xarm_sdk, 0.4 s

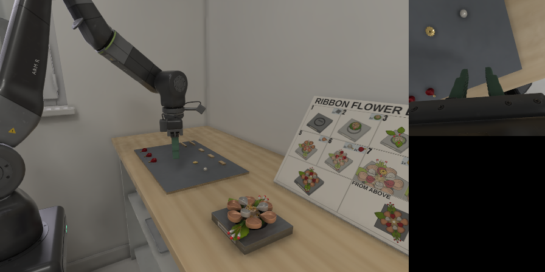R 506 91 86, 0 0 -100, -33 -95 0, 30. Base. Camera 247 -601 346, 45 85 -27, 88 -47 -1
arm.set_servo_cartesian([505.8, 91.0, 86.3, 179.9, -0.3, -19.1])
arm.set_gripper_position(228)
base.move(0.0, 0.0, 0.0)

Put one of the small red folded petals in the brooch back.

arm.set_servo_cartesian([490.1, 207.5, 83.3, 180.3, -0.2, -6.2])
base.move(0.0, -0.1, 0.0)
